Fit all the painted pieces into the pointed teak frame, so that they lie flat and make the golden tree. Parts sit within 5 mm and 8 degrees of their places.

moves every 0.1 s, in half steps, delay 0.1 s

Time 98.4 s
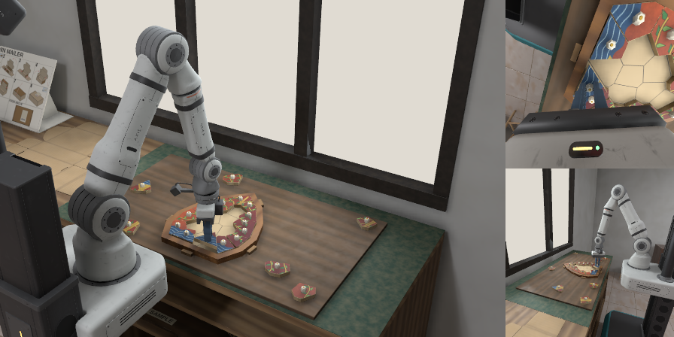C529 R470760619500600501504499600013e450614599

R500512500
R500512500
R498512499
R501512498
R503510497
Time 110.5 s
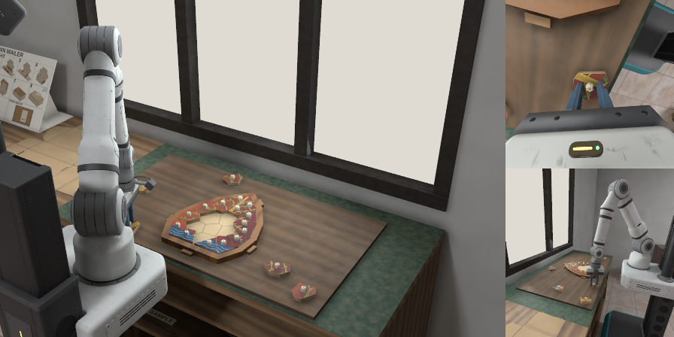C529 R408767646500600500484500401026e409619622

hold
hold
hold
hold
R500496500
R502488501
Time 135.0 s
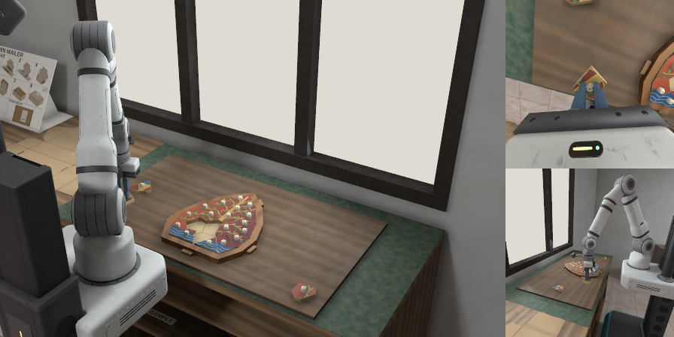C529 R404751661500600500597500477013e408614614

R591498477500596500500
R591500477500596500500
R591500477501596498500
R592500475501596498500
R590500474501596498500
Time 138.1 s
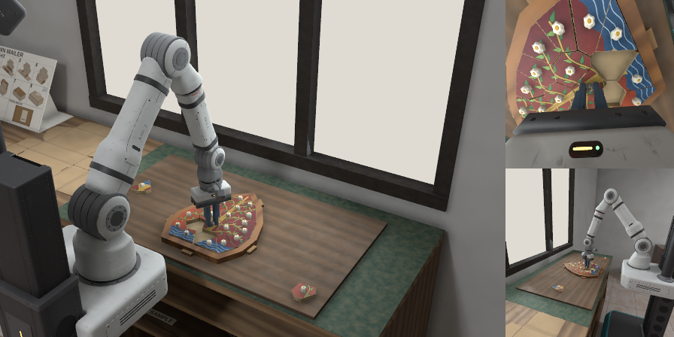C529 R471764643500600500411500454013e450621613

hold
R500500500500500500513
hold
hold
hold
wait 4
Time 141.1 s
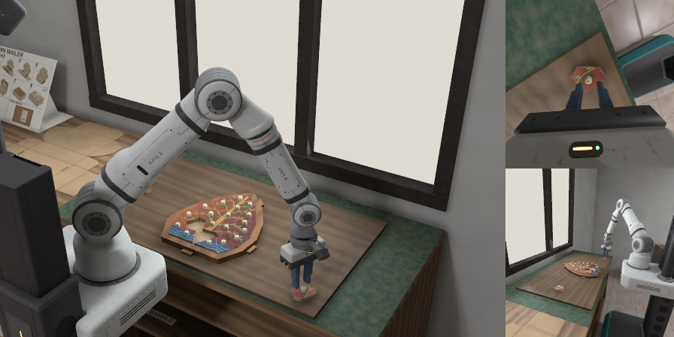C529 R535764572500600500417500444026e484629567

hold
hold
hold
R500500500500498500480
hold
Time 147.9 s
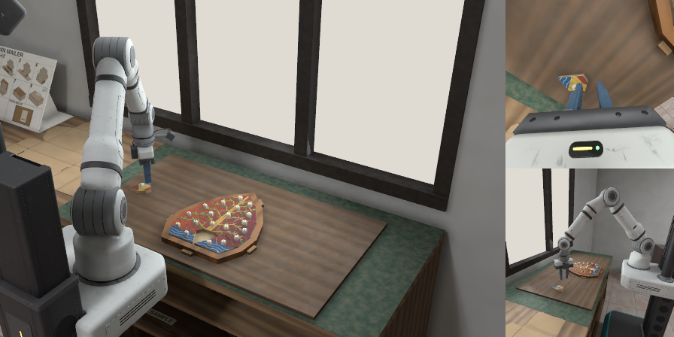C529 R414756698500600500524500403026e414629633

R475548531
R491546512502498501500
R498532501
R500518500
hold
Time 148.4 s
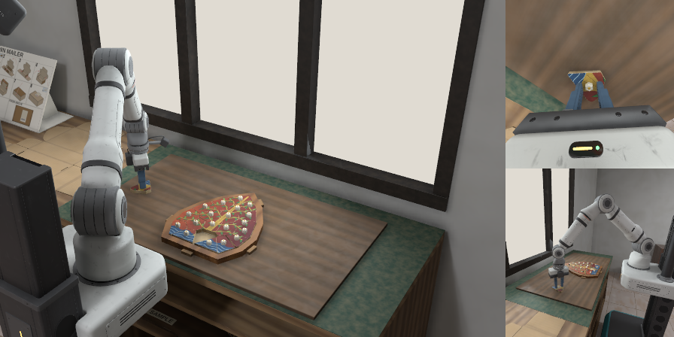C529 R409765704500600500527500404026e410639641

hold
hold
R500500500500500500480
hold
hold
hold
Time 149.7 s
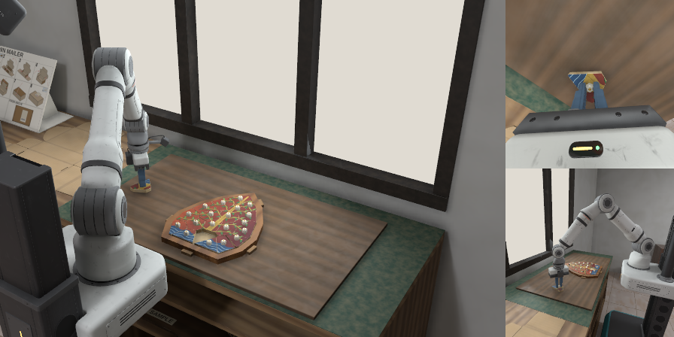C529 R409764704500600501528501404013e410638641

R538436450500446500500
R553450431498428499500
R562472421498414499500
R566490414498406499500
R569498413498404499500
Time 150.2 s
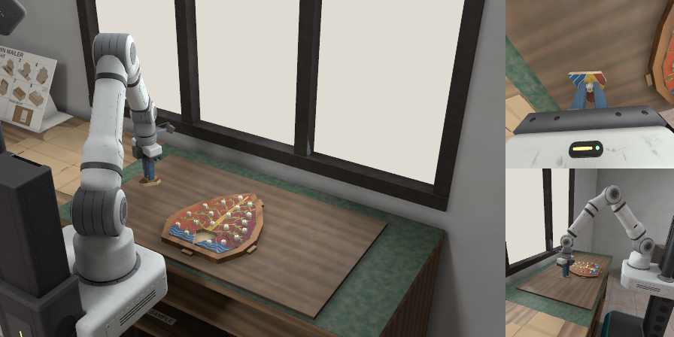C529 R419751690500600501570501429013e416625629

R569498413498404499500
R569498413498404499500
R569498413498402499500
R567498412498402499500
R567500412498402499500
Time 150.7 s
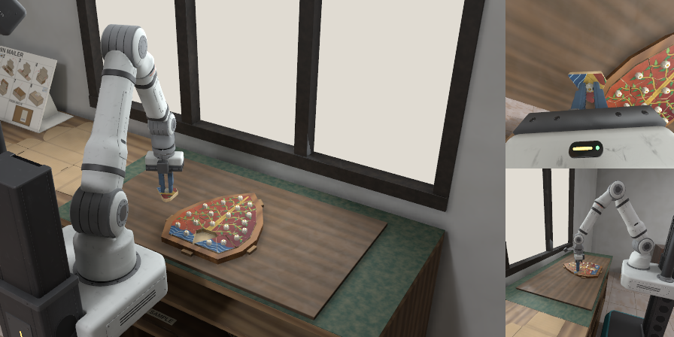C529 R436751668500600500600500505013e425617618

R569500413500404500500
R569498413500404500500
R569498413500402500500
R566502414500404500500
R563510418500410500500
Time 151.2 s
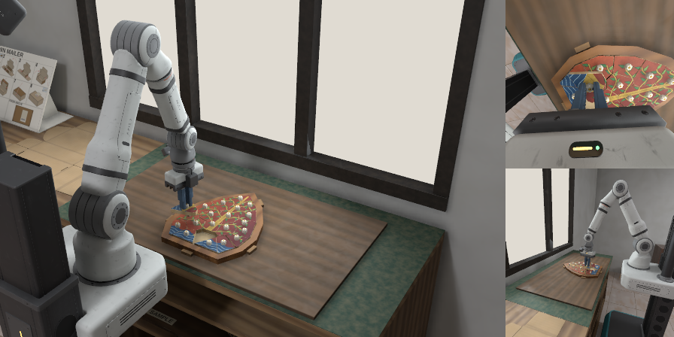C529 R453751646500600501563500578013e434612606

R556520428501420498500
R541532447501440498500
R525538467498460499500
R512530485498480499500
R503518495
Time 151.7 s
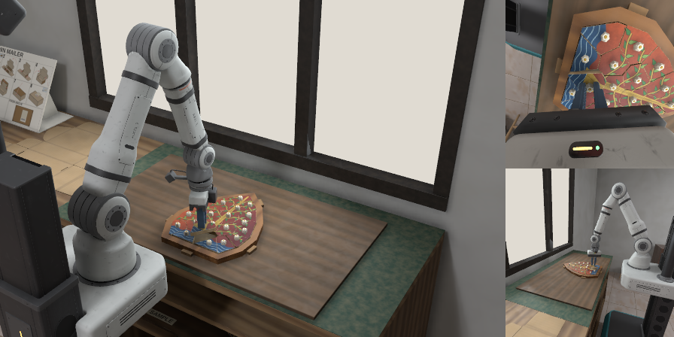C529 R465757630500600501508499600013e445613603

hold
hold
hold
hold
R500502500
R502508501502498501500
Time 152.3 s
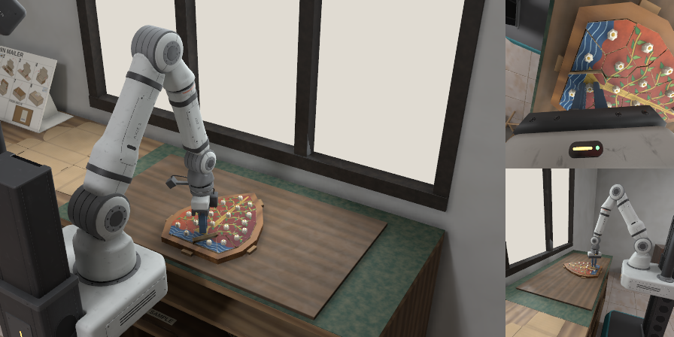C529 R466760629500600500505500600013e446615604

R501512502
R500512500
R498512499
R498512499
R500512500
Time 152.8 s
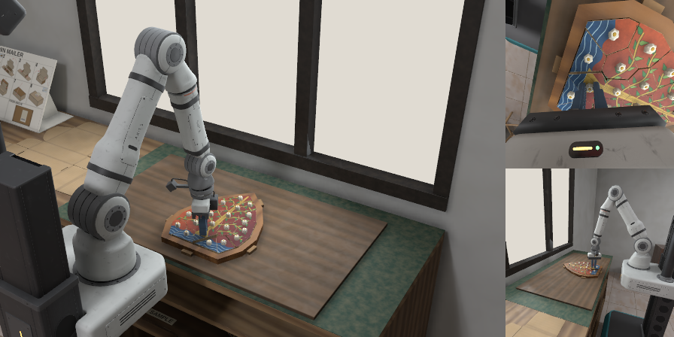C529 R466762629500600501504499600013e448616606

R502510501
R502508499
R500500500
R502500499
hold
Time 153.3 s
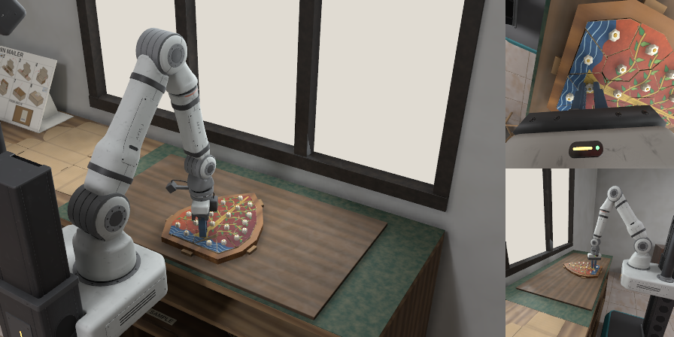C529 R466763630500600501504499600013e448617607

hold
hold
hold
R502500499499502504500
R502498499499502512500
R502498499498502522500
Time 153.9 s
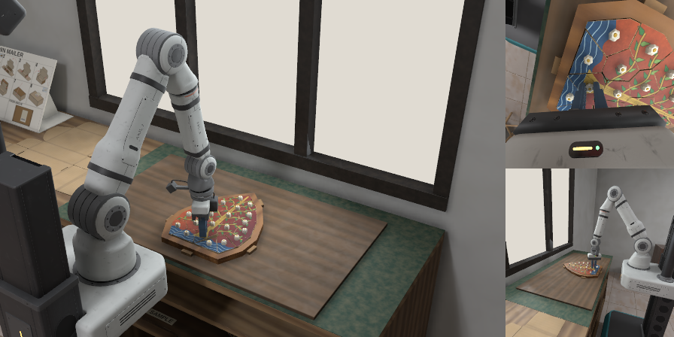C529 R466763629499600501504499600013e449617607

R502500499499502527500
R502502501500502525500
hold
R500502500
hold
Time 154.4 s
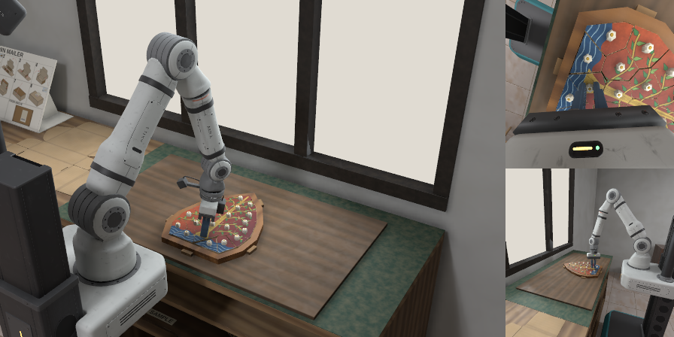C529 R466763630482598501505500600013e455620606

hold
hold
R500502500
R500504500
R500506500
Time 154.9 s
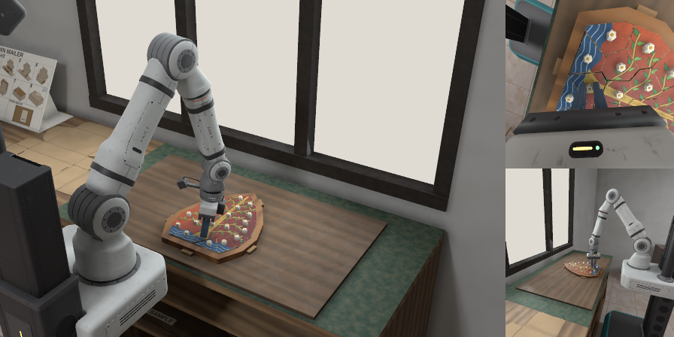C529 R466764630482598501505500600013e455620606

hold
hold
R500502500499500502513
hold
hold
hold
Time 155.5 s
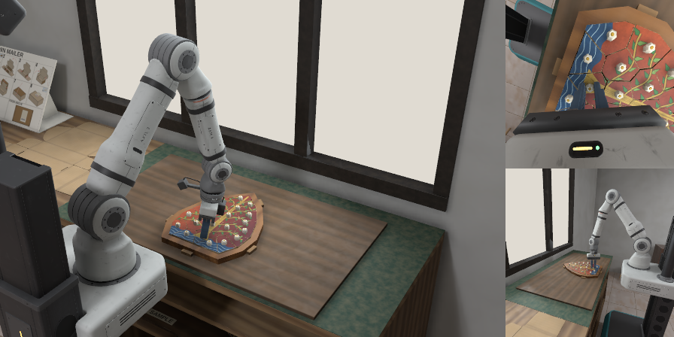C529 R466764629481598501505500600020e455620606

R499500502
R499496502
R500486500
R500466500
R501448498501500498540
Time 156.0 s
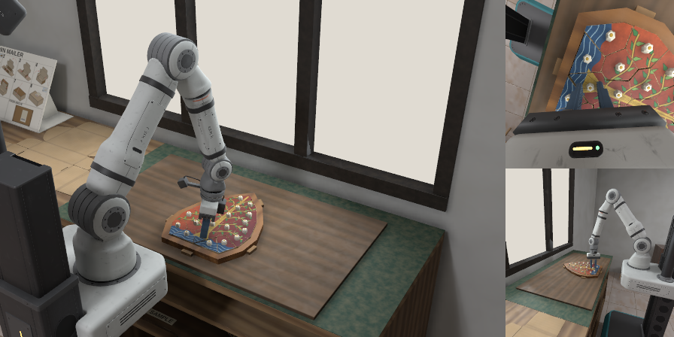C529 R466762630481598501505500600026e455620606

R502432501500500494540
R504424501499500489540
R506420502500500485540
R506424500499500481540
R504432499499500481540
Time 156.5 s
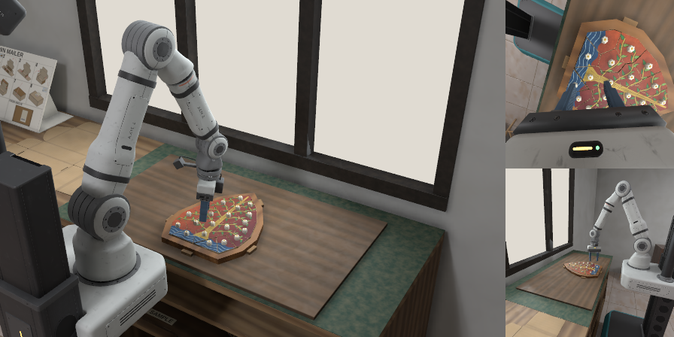C529 R467745630489599501505499600057e443609595

R504444501498500483540
R504464501499500489540
R502480501500500494500
hold
hold
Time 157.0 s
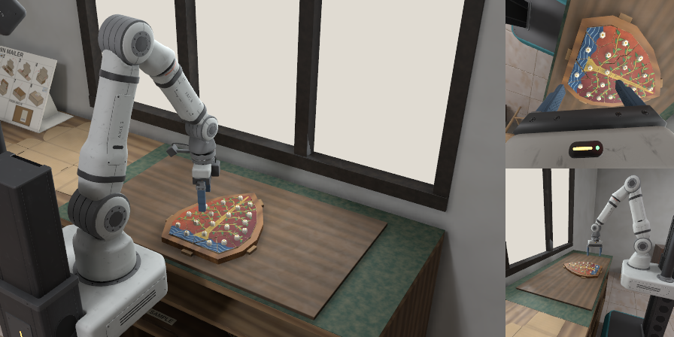C529 R467734630500600500505500600102e433603586

hold
hold
hold
hold
hold
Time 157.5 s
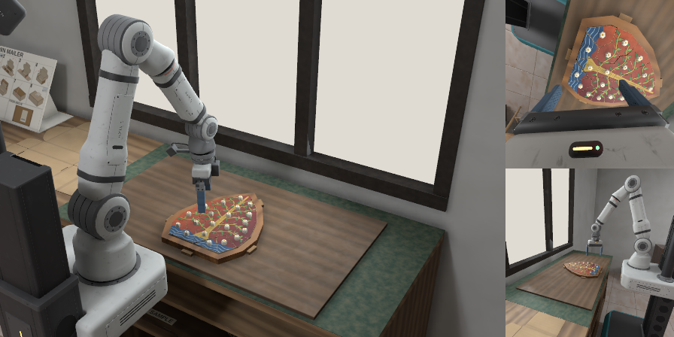C529 R467734629500600500505500600110e432603586

hold
hold
hold
hold
hold
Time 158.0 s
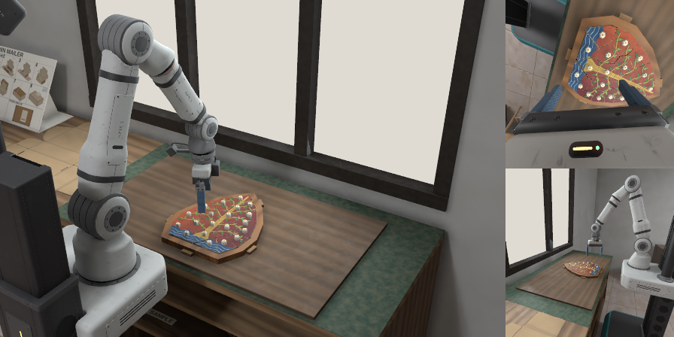C529 R467735629500600500505500600110e432603586

done
